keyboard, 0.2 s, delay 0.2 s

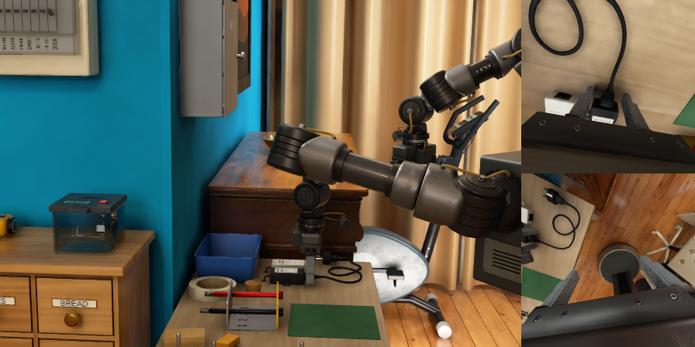R 393 381 1844, 0 100 0, 84 0 55, 110. L 130 581 1762, 0 100 1, -8 1 -100, 50. Camera 600, 0 18 98, 100 -1 0

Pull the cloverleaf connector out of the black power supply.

L> r1 x40
